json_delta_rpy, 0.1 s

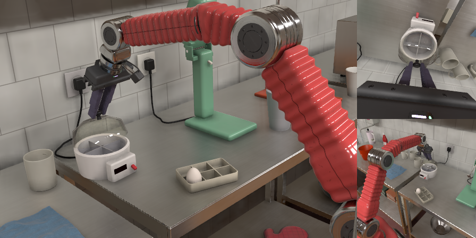R 771 177 181, 49 10 -87, -20 98 0, 26. Camera -336 687 619, 76 -54 -37, -60 -80 -5

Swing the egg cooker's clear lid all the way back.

{"arm": {"position": {"x": 8.8, "y": 2.4, "z": 6.1}, "rotation": {"roll": 0.4, "pitch": -1.1, "yaw": 0.0}, "grip": 0.18}}
